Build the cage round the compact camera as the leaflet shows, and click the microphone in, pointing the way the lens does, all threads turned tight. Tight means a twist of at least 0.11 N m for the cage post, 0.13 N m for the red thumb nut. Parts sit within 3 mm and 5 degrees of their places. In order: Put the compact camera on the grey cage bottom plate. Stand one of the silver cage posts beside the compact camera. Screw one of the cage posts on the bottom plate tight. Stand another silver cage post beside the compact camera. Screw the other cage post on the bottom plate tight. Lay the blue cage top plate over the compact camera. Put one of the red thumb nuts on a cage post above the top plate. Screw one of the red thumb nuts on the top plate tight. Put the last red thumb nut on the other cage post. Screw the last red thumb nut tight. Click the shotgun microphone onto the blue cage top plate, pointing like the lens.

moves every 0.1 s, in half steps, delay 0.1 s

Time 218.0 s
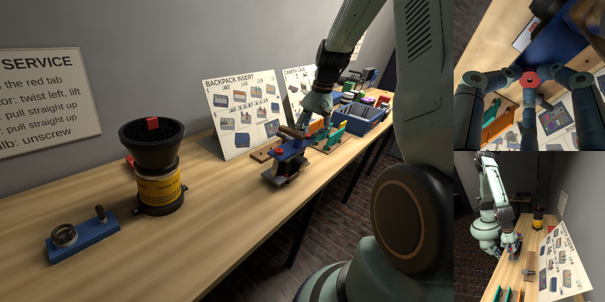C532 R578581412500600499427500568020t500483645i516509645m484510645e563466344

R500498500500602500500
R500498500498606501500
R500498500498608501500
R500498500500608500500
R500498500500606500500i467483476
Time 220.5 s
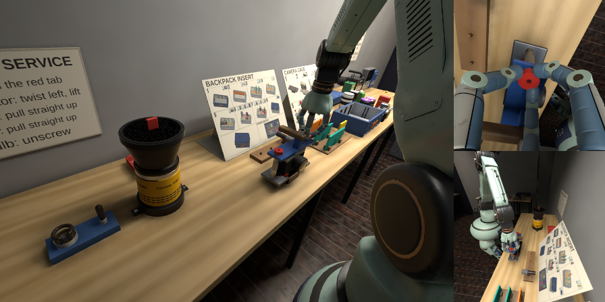C532 R578581412500600501546501411020t500482645i516504645m486513646e563466344

Rt501525485i465496478m524469475
R497498497500504500500
R497498497500520500500
R497498497500534500500t501525485i465497478m524468475
R497498497500526500500
Rt501525485i464499478m523466474
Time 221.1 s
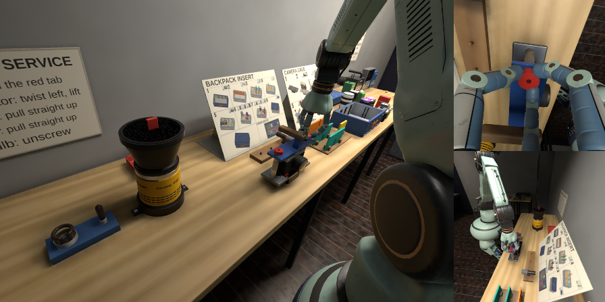C532 R578581412500600501531501405020t500482645i516504645m486513646e563466344

hold
Rt501525485i464500479m523465474
Rt501520489i471498484m521472480
Rt500507497i490499496m508492496
Rt500499500i501500500m499500500
Rt500497500i502502500m497501500
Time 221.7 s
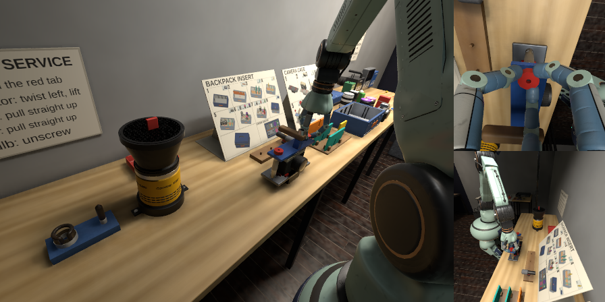C532 R578581412500600501530501405022t500481646i517504645m486514646e563466344

Rt500496500i503503500m495501500
Rt500494500i505507500m492500500
Rt500494501i505508501m494500501
Rt500497501i504507501m496499501
Ri501504501
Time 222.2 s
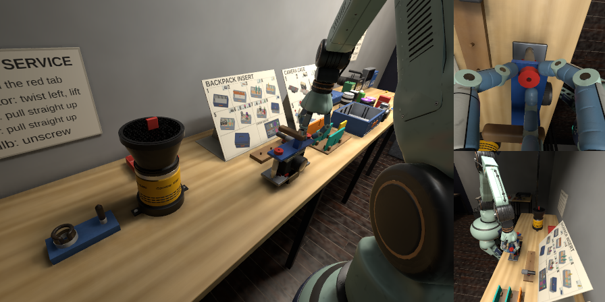C532 R578581412500600501529501404036t500474646i523511646m478515646e563465343

Rm499499500
hold
Rt500499500
hold
R500498500t500497500i501501500m498501500
R500492500500494500500t500498500
R500486500500484500500
R500480500500468500500i501500500
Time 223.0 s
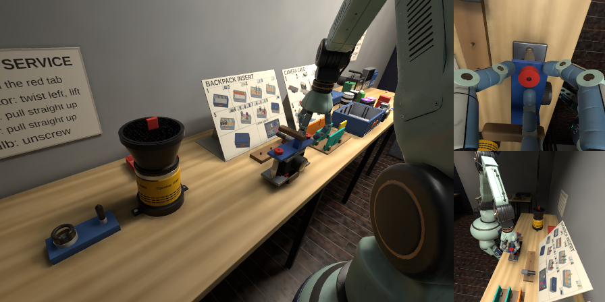C532 R578580412500600501533501406041t500471647i524514647m476515647e563465343

R501476502500452500500
R500476510500434500500
R500480516500422500500
R500488526500414500500
R499494534500410500500
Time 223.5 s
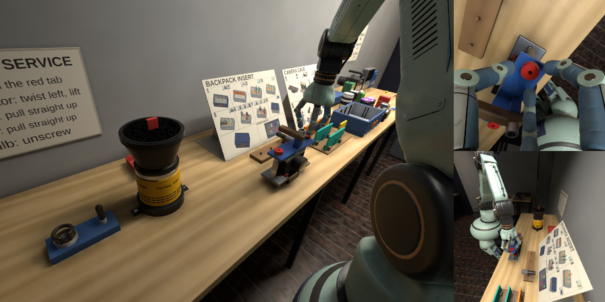C532 R578574414500600501578501438042t500471647i525514647m475515647e563465343

R500502541502408499500
R500510544502408499500
R501514546500408500500
R501516546500410500500
R501518546503408500500
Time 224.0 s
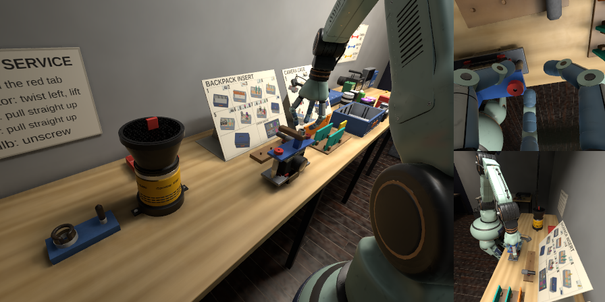C532 R578576426500600500598500519042t500471647i525514647m475515647e564472352

R500522544503408500500
R500524541500410500500
R500526541500408500500
R502526537503408500500
R501528533503408500500
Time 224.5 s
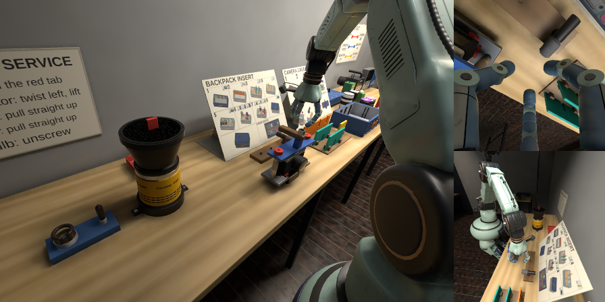C532 R579582437499600499549501587042t500471647i525514647m475515647e566482361

R500528526502410499500
R499530521502408499500
R499528514501412502500
R500526510501416502500
R501522507502428499500
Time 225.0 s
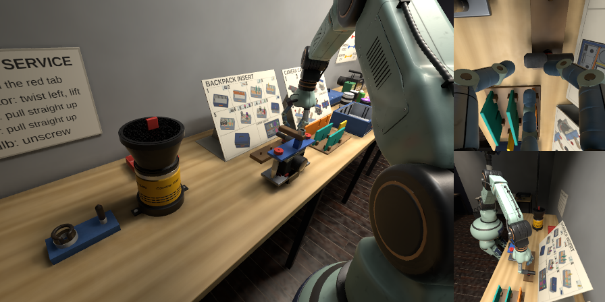C532 R579590443499600499468501595042t500471647i525514647m475515647e567490367

R499520506502442499500
R500516503500460500500
R500514500500476500500
hold
hold
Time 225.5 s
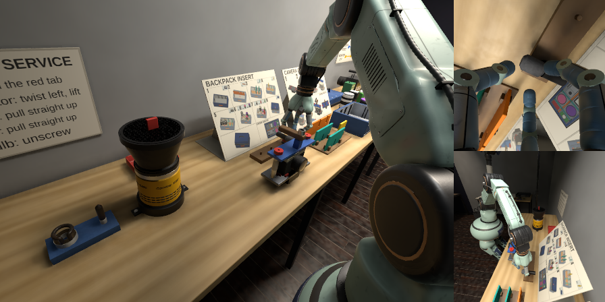C532 R579594444500600499433501574042t500471647i525514647m475515647e567492368

R500500500500500500500
hold
hold
R500510500
R500522500
R501530502
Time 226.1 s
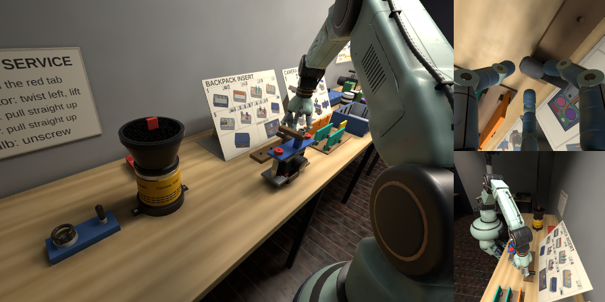C532 R579597444500600499433501574042t500471647i525514647m475515647e567493369

R501532502
R500530500
R500522500
R500512500
hold
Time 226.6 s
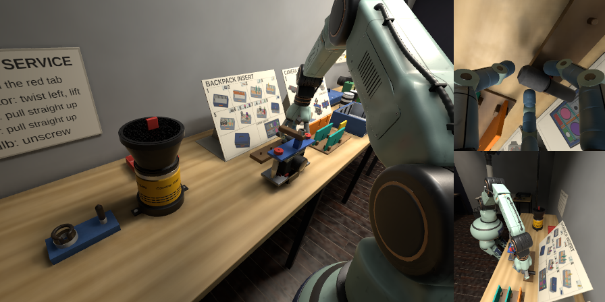C532 R579603444500600499433501574042t500471647i525514647m475515647e567496371

hold
Rt500506500i496498500m504497500
hold
Rt500506500i496497500m504497500
Rt500506500i495497500m504497500
Rt500505500m504498500
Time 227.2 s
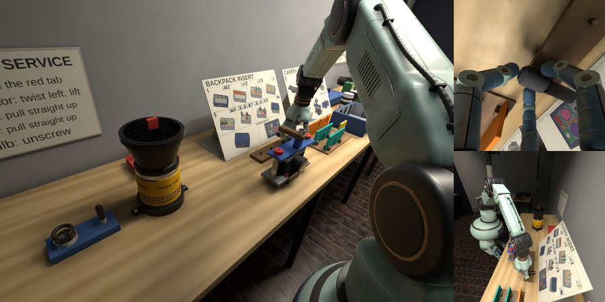C532 R579603444500600499433501574030t500478647i521512647m479512647e567496371

Rt500506500i498499500m505498500
Rt500510495i487493493m513493493
R500502500t500520489i474485484m525485484
Rt500523486i469483479m530483479
Rt500517490i475487485m524487485
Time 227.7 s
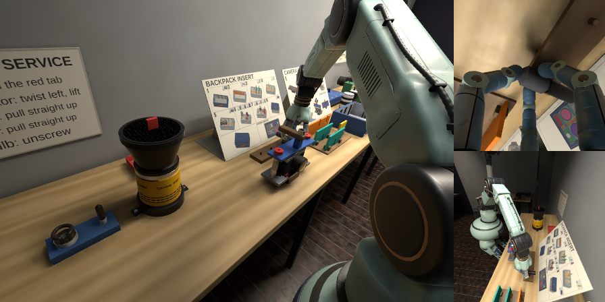C532 R579603444500600499433501574023t500483646i519510646m482510646e567496371

Rt500517491
hold
hold
R500482500
R499462498
R499442493
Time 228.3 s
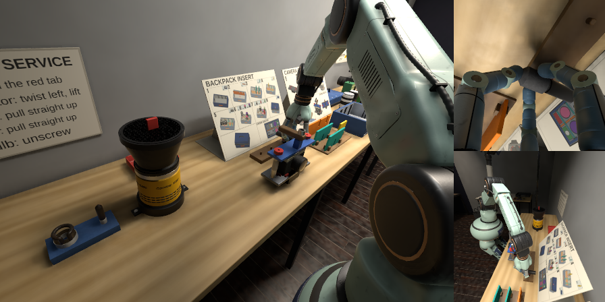C532 R579599444500600499433501574023t500483645i519510646m482510646e567494370

R499430486
R496422467
R492420449
R491424435t500518491i473487484m526486484
R490430425t500520489i470485481m529485481
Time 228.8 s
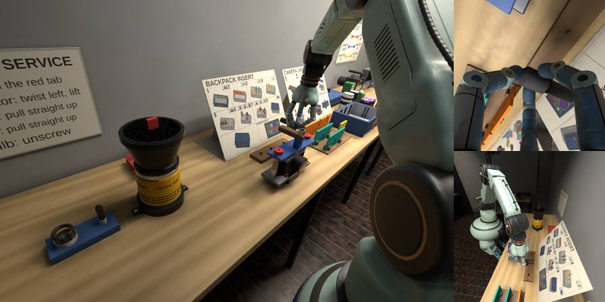C532 R577579434500600500433500574023t500483645i519510646m482510646e565477357

R488436419t500523486i468484477m532483477
R487444415t500524486i466483476m533483476
R488448412498502501500
R488450412
R488454412
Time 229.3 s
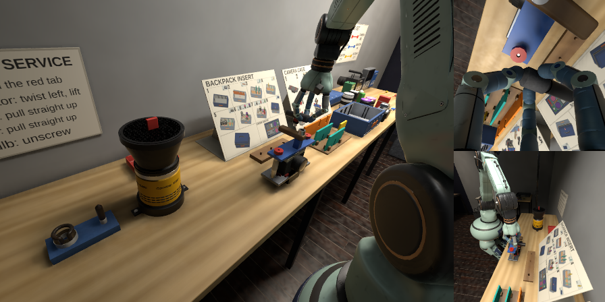C532 R574564411499600500433499575023t500484645i518511646m482510646e561460335

R489458414
R489462424497502500500
R491468435
R492478452
R495484465
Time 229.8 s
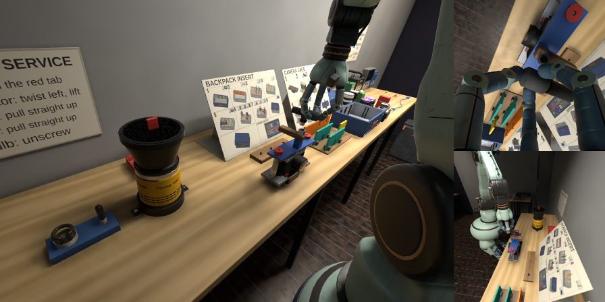C532 R571555392500600500434500575023t500484645i518511646m482510646e558452316

R499492483
R501498494
hold
Rt500522487i466483475m534483475
hold
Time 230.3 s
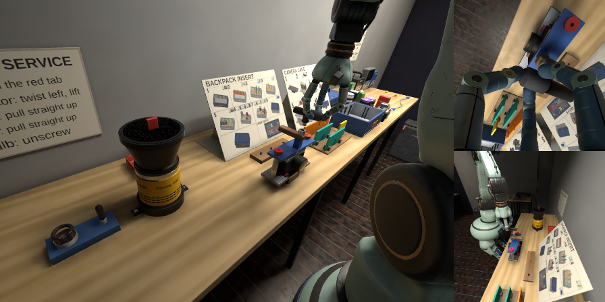C532 R571554389500600499434500575023t500484645i518511646m482510646e558451314

R498508501
R497518503500502500500
R497526503
R498528501
R500522500
R501520502
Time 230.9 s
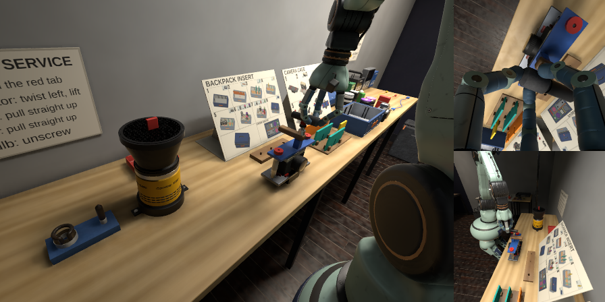C532 R571559389499600499435501576023t500483645i519509645m482510645e558452316

R498516504i465486476m533485477
hold
hold
hold
R498506504
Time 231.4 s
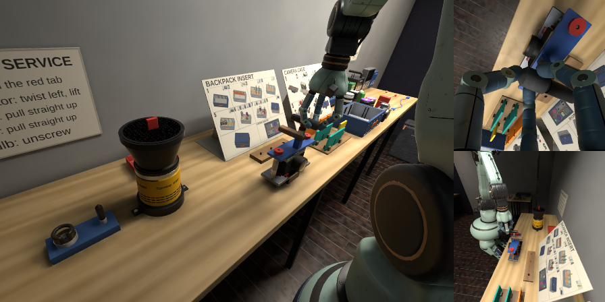C532 R571561389499600499435500576023t500483645i519509645m483510645e558452317

R500510503
R498512504
R498514504
R498516504
R497518505
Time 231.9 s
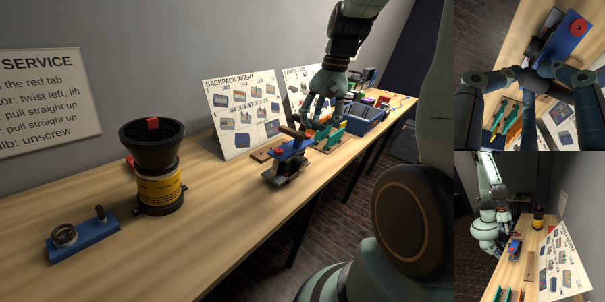C532 R571562389499600499434500576022t500482645i519508645m483509645e558453318

Rt500525485i467484477m531483478
hold
hold
R495508504
R495500504
R497494505
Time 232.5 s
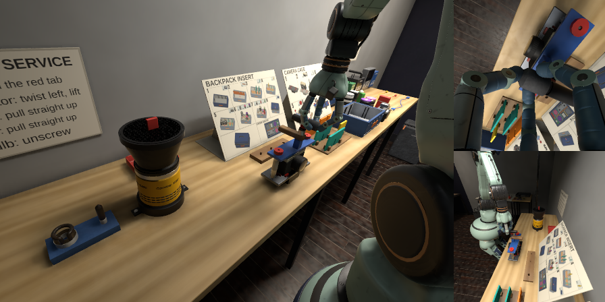C532 R571562389500600499435501576021t500483644i519507645m483509644e558453318

R495490504
R495490504
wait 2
Rt500512494i482491491m517491491
Rt500501500i499500500m501500500
Rt500498500i502501500m498501500
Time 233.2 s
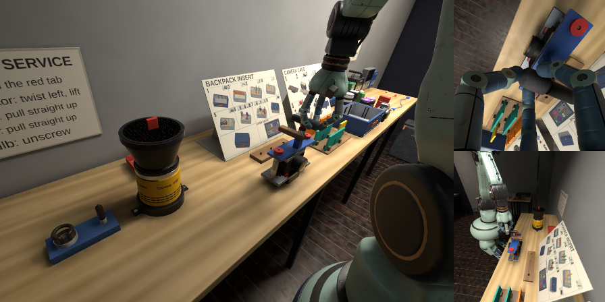C532 R571561389500600498435501576023t500483645i519508646m482509645e558453317

Rt500497500i503502500m497502500
Rt500492500i506506500m494505500
Rt500489500i507507500m492506500
Rt500490501i504505501m495505501
Rt500495501
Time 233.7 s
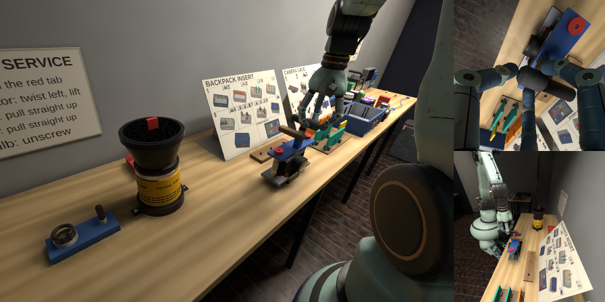C532 R570560390500600499435501576042t500472646i526513646m475514646e558452317

R500492500t500499501i500501501
R500476500i500501500
R500456497
R501440494
R500434484
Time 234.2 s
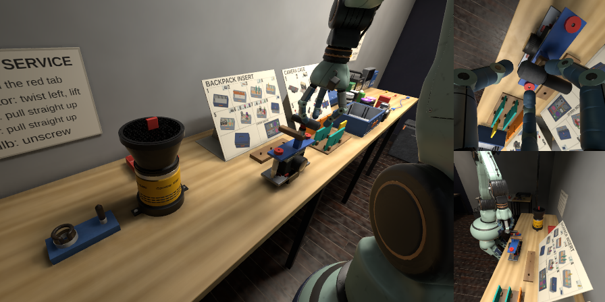C532 R570554389499600499435500576046t500469647i527515647m473516647e557451312

R499430467
R498438453
R497454448
R498470453
R498478463
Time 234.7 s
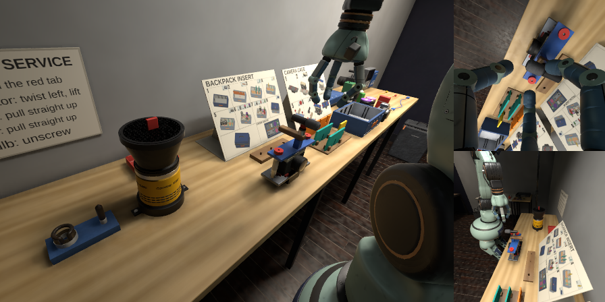C532 R570538379500600500435500576046t500469647i527515647m473516647e555448296

R498486476
hold
hold
hold
R500500500
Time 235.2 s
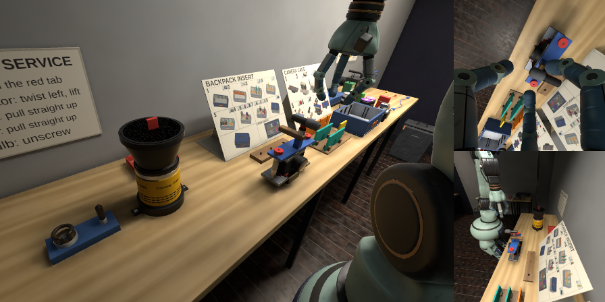C532 R570536375500600499435500576046t500469647i527515647m473516647e555448293

hold
hold
hold
hold
hold
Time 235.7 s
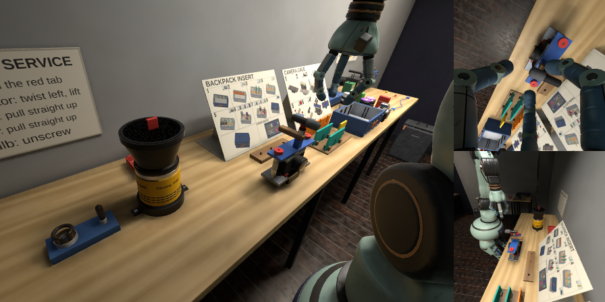C532 R570536375500600499435501576046t500469647i527515647m473516647e555448293

hold
hold
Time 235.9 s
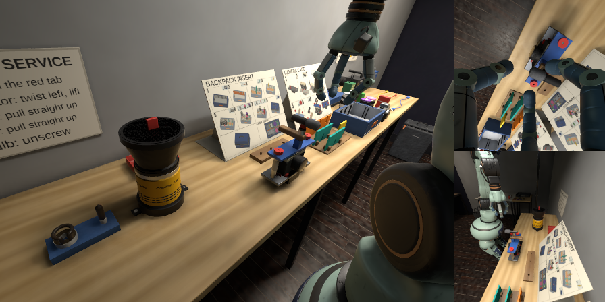C532 R570536375500600499435501576046t500469647i527515647m473516647e555448293

hold
hold
hold
hold
hold
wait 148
done
